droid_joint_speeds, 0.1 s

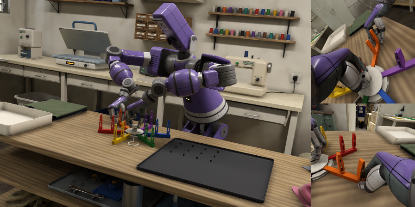R joints -52 147 59 119 29 -51 131, 510 2 16, 4 45 -89, 100 -10 0, 2, tips 15 34 124, 16 58 125, 6 44 67, -10 36 61. L joints 133 57 -115 104 105 -38 -20, 530 166 51, 0 0 -100, -53 85 0, 20, tips 15 -28 124, 24 -64 125, 6 -62 125, -10 -42 56. Torso joints 355. Base. Camera 1404 1348 489, -63 -75 -22, -78 62 9

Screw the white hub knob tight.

[0.01, 0.00, 0.00, 0.01, 0.01, -0.01, 0.00, 1.00, 0.000, 0.000, 0.000, 0.000, 0.000, 0.000, 0.000, 0.000, 0.000, 0.000, 0.000, 0.000, -0.41, -0.32, 0.54, -0.82, 1.06, -1.07, -2.24, 0.95, 0.000, 0.000, 0.000, 0.000, 0.000, 0.000, 0.000, 0.000, 0.000, 0.000, 0.000, 0.000, -0.003, 0.000, 0.000, 0.00]
